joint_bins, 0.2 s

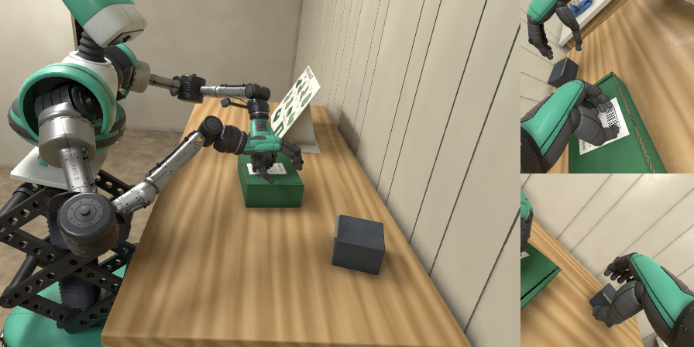R joints 38 59 -25 131 18 -63 46, 575 -222 162, 55 -5 -83, 83 13 54, 60, tips 15 9 124, 21 84 125, 4 84 126, -13 85 122, -27 87 109. L joints 83 26 -67 88 90 -71 -31, 534 -31 90, 1 0 -100, -8 100 0, 32, tips 15 -23 124, 21 -70 126, 4 -70 125, -13 -71 122, -28 -73 109. Torso joints 169. Base. Camera 357 -1090 589, 16 88 -44, 99 -14 9

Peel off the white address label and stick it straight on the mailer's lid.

128 129 129 129 128 127 128 159 128 128 128 128 128 128 128 128 128 128 128 128 128 128 128 137 135 129 136 133 125 136 140 128 137 128 128 119 128 128 119 128 128 121 128 128 120 128 128 128 128 128
